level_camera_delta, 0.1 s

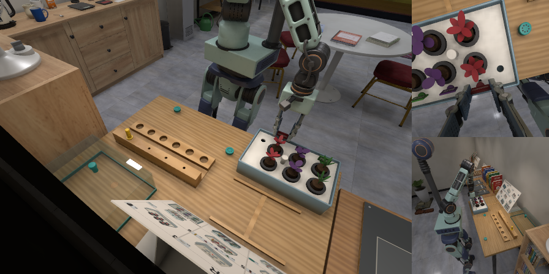R 296 521 521, 1 100 0, -85 1 53, 39. Camera 644, 2 73 69, 100 -3 0

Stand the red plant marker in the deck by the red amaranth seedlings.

R500505500500500500494
